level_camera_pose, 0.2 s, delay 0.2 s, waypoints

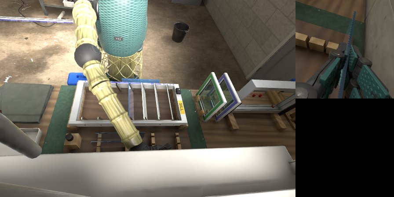R 248 779 183, 81 59 6, 7 1 -100, 5. Base. Camera 1648, 12 82 56, 99 -15 0
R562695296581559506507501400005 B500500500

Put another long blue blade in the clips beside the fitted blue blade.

R562689298581558499507488401000
